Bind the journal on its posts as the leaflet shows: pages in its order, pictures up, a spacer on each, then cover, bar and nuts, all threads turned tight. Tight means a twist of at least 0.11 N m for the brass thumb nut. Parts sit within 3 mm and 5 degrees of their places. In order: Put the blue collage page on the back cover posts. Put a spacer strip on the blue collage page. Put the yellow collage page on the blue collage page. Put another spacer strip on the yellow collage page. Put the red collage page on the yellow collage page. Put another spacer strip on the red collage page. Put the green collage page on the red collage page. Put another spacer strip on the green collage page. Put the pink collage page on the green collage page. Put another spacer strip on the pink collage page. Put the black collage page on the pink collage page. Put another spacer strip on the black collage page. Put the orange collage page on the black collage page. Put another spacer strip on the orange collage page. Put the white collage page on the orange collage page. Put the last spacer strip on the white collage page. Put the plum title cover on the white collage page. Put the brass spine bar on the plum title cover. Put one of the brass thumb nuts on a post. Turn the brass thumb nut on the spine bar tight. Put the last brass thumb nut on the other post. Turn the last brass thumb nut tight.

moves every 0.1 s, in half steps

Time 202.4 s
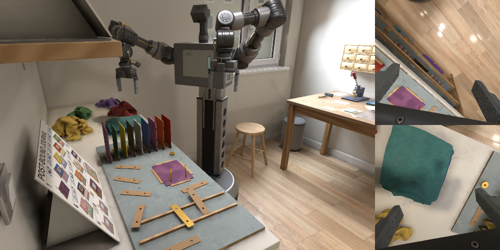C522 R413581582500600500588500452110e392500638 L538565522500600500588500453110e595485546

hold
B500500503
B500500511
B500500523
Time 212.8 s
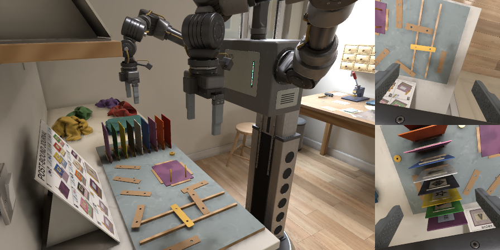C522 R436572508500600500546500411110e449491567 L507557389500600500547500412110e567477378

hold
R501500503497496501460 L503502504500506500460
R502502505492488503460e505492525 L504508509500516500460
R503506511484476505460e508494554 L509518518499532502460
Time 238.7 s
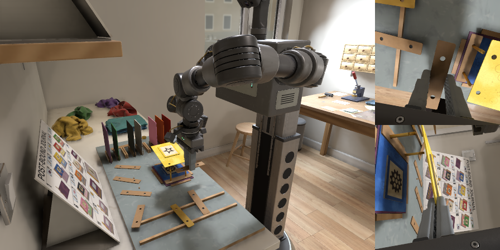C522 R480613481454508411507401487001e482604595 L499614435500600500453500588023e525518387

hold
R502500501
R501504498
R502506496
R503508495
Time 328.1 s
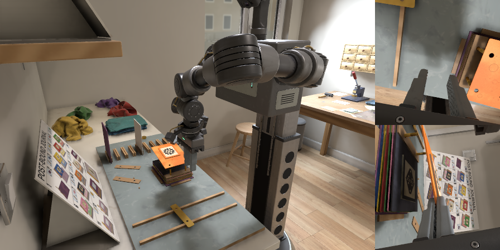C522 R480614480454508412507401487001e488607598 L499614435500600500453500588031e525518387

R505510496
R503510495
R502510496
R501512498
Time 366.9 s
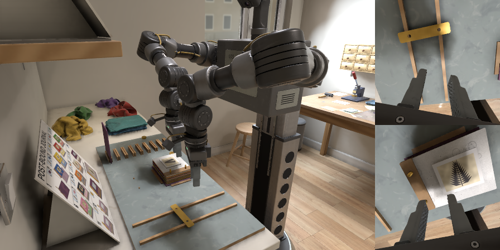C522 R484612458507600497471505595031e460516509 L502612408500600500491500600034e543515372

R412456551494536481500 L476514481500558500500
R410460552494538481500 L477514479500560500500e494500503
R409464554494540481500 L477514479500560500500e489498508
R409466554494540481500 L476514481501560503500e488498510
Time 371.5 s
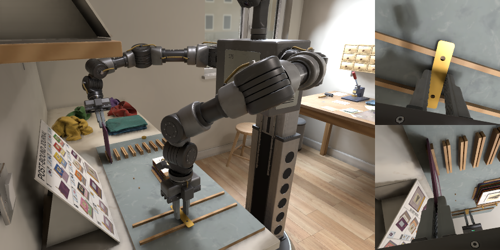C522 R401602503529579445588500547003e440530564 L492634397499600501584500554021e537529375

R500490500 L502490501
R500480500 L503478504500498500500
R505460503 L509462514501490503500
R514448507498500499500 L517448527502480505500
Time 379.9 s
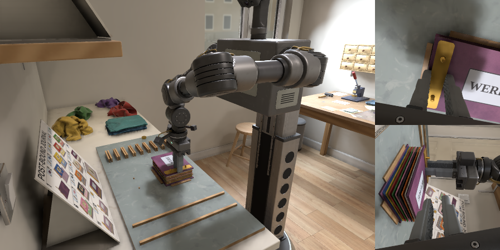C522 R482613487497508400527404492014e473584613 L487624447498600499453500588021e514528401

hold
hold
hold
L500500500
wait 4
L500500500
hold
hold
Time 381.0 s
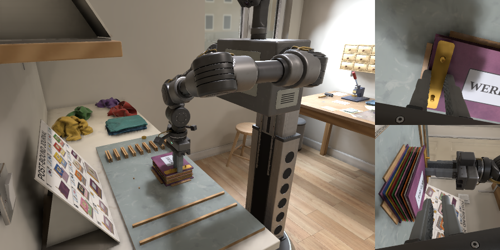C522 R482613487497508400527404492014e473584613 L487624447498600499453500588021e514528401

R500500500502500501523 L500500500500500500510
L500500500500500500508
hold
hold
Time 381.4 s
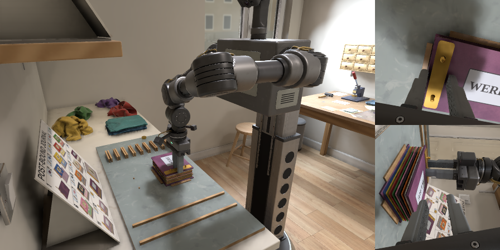C522 R482613487497509400527404491035e473584613 L487624447498600499453500588029e514528401

hold
hold
R502498501500498500500 L501498498
R501496503500494504500 L502490496
R501490507498490512500 L506482488
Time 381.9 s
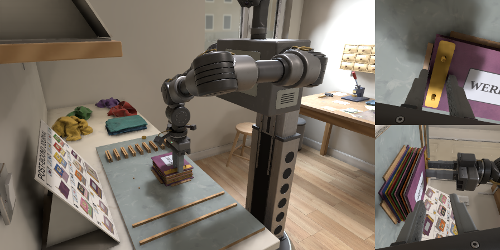C522 R482613487500508400529405492037e472583613 L488623447498600499453500588029e515527400

R501488512501482525500 L515472467
R501486516502472535500 L526468441498500499500
R498486517502466539500 L537472420496500498500
R497490519503462542500 L544478406
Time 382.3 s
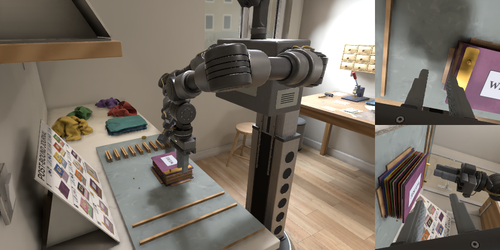C522 R482610491517511402552415499037e468576615 L493617434498600497453502588029e521522392

R494494520502462544500 L549480401
R492496523502462544500 L552480405e579476426
R489500526501460546500 L553476406501500498500
R486502527501460546500 L553472410
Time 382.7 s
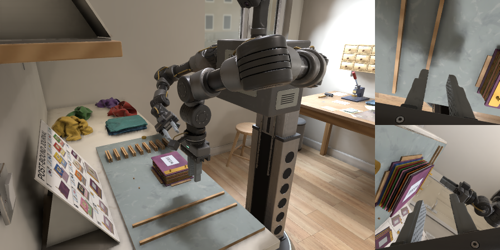C522 R480610495537521410574435516037e463566615 L504613415499600498453501588029e537518376

R483504527500460543500e471454483 L550474420504500497500
R483506529500460543500e470452480 L542478436
R482508531502460544500 L527488460
R481510533502460544500 L512494481
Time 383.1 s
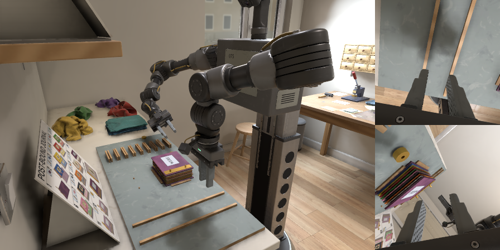C522 R477611501552535422583460538037e457557612 L511609404500600500453500588029e551515367

R475510535501460541500 L503498495501500498500
R473512535501460541500
R473512535501458541500
R473512535500458543500
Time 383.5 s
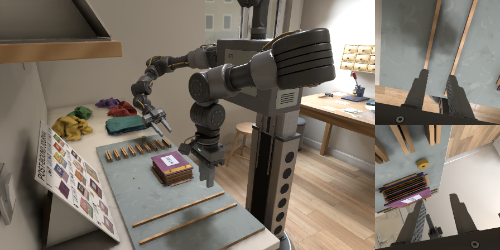C522 R472613508559550436579480558037e452549607 L511609403500600500453500588029e552515367

R469512538502456544500
R466514539503458542500
R466512539502458539500
R463512541501456541500
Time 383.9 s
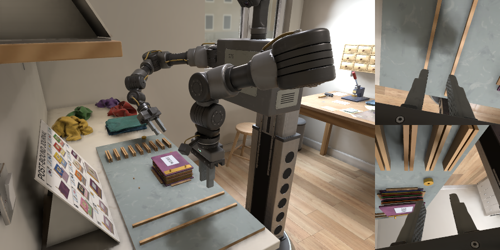C522 R465615517558569456558502581037e448541601 L511609403500600500453500588029e552515367

R463512541503456542500e482452470
R460512542504456540500
R460512542504456540500
R457510543504456540500
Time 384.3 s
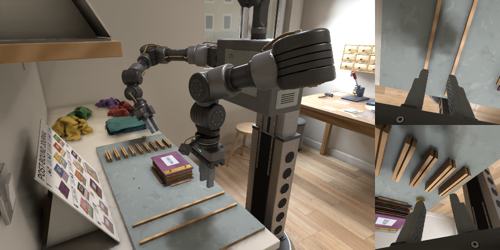C522 R457617525548583472533513594037e446532597 L511609403500600500453500588029e552515367

R456510545505454539500
R455510547505454539500
R455510544505454539500
R456510545506456537500
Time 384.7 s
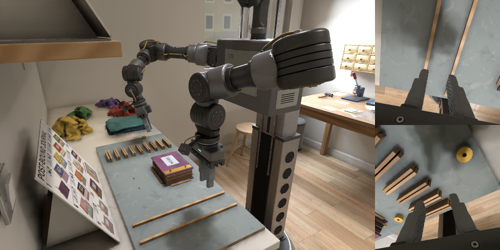C522 R447620535528595489493514599037e445526595 L511609403500600500453500588029e552515367

R456510545507454535500e501474498
R457512543507454535500
R464518535506458532500
R472522528504466527500
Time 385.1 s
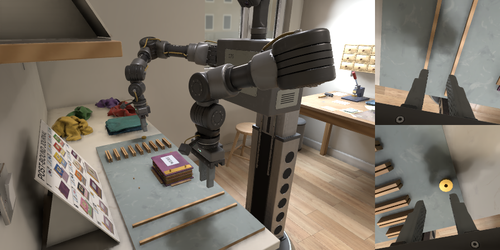C522 R439623543507600499461504592037e446523595 L511609403500600500453500588029e552515367

R482520518503476520500
R491516509502486513500
R496510503
R500504500
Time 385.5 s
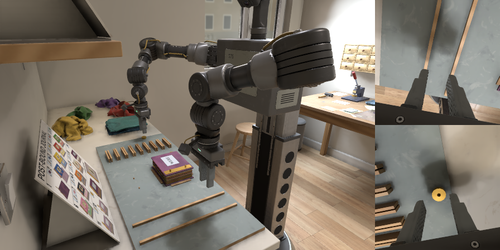C522 R437625545500600500453500588037e446524596 L511609403500600500453500588029e552515367

hold
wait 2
R501508503
R501518503
R501528503
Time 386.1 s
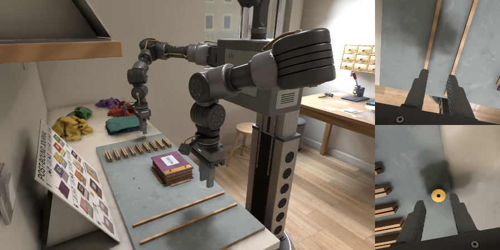C522 R438627545500600500453500588037e446525596 L511609403500600500453500588029e552515367

R501534503e499534506
R500536504e500536504
R501532503e499532502
R500520500e499516497
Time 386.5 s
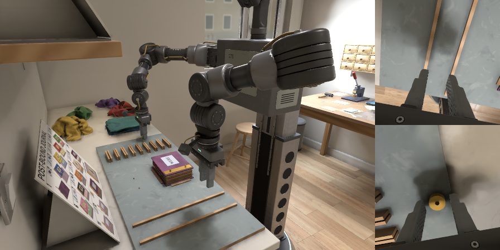C522 R438634546500600500453500588037e446532596 L511609403500600500453500588029e552515367

R500510500
R500504500
hold
hold
R500500500500500500463
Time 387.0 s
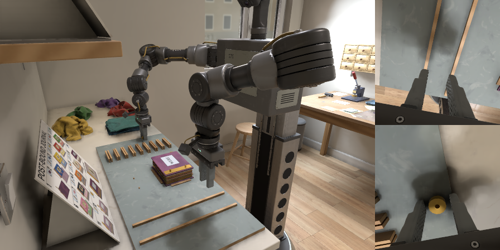C522 R438636546500600500453500588037e446533595 L511609403500600500453500588029e552515367

hold
hold
hold
hold
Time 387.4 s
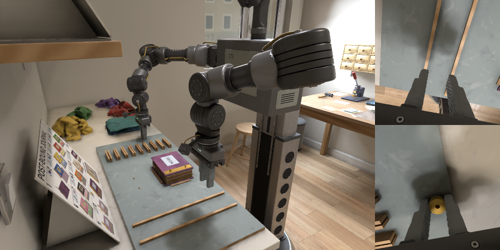C522 R438636546500600500453500588022e446533595 L511609403500600500453500588029e552515367

hold
R500498500
R500490500
R504478497
R512464486
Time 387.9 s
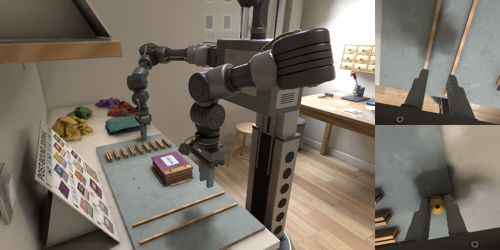C522 R438633545500600500453500588022e446532596 L511609403500600500453500588029e552515367

R522456471
R538456448
R551462427 L501500498
R559468416e481478416
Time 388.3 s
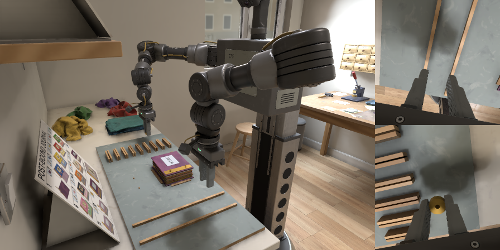C522 R446624534500600500453500588022e444527589 L511609403500600500453500588029e552515367

R560470410e483476403
R561470408
R559472409
R557472408
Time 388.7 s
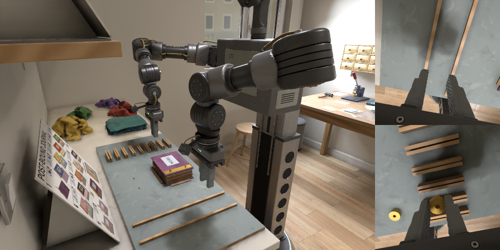C522 R457619517500600500453500588022e441523569 L511609403500600500453500588029e552515367

R556472405
R554472404
R553474402e519480390
R551478402e529472389
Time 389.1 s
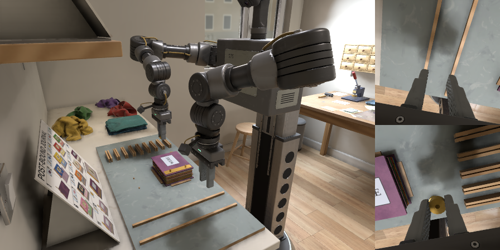C522 R469613495500600500453500588022e443520546 L511609403500600500453500588029e552515367

R550482400e538462387
R548488399e542474393
R544496401e542494402
R541508408e542510411
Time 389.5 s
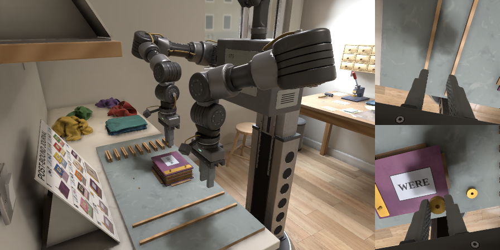C522 R479611475500600501453499588022e451515524 L511609403500600500453500588029e552515367

R535516419
R526516441
R516510465
R507504486
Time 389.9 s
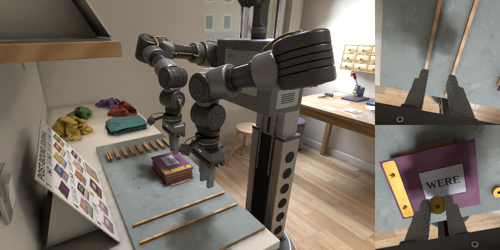C522 R483614464500600501453500588022e457518512 L511609403500600500453500588029e552515367

hold
hold
hold
hold
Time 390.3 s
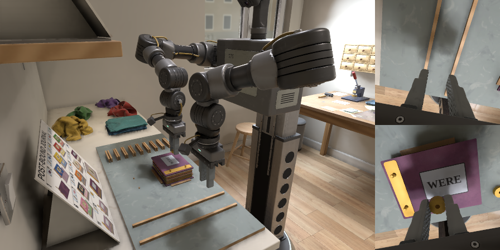C522 R483614464500600500453500588022e457518512 L511609403500600500453500588029e552515367

R510502489
R519506476
R534510461
R541512451
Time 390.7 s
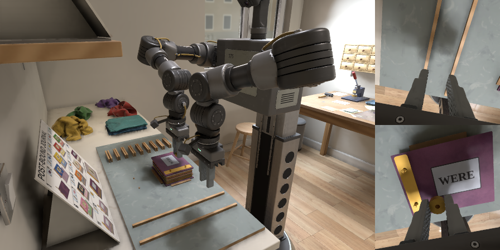C522 R488616458500600500453500588022e461520507 L511609403500600500453500588029e552515367

R540514453
R531516462
R520514479
R510512489
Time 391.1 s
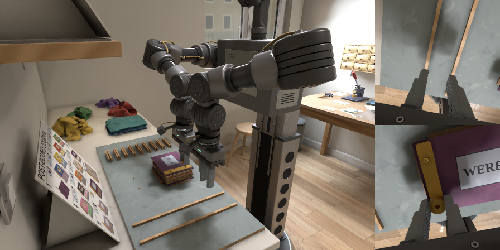C522 R494619451500600500453500588022e467523499 L511609403500600500453500588029e552515367

hold
hold
R500500500
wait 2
R499502502
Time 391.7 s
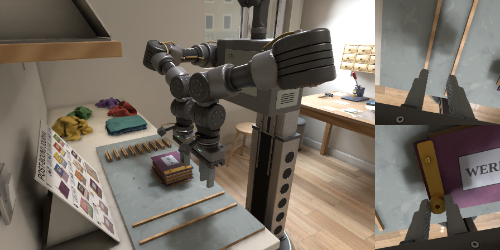C522 R494620451500600500453500588022e467524499 L511609403500600500453500588029e552515367

R499504502
R500506500
R502508501
R502510501
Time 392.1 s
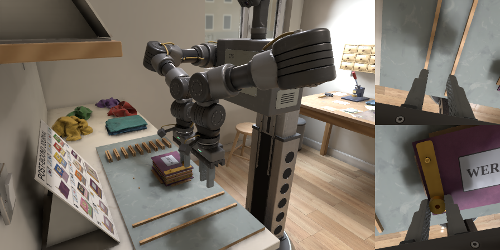C522 R494621451500600500453500588022e467525499 L511609403500600500453500588029e552515367

R502510501
R500500500
hold
R500500500
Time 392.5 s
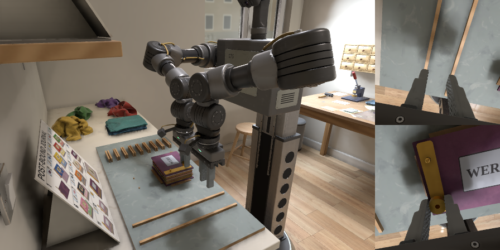C522 R494621451500600500453500588022e467525498 L511609403500600500453500588029e552515367

hold
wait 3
R499504502
R501508503
R501510503
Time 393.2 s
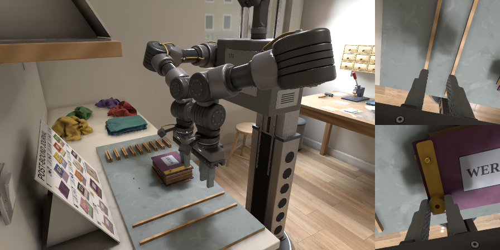C522 R494621451500600500453500588022e467525499 L511609403500600500453500588029e552515367

R501512503500498500500
hold
hold
hold
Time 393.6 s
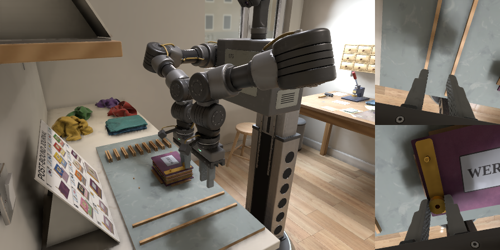C522 R494622451500600500453500588022e467526499 L511609403500600500453500588029e552515367

R497500501500542500500
R499502502500586500500
R499502502500608500500e495516504
R499502502500608500500e500502500 Le500500500
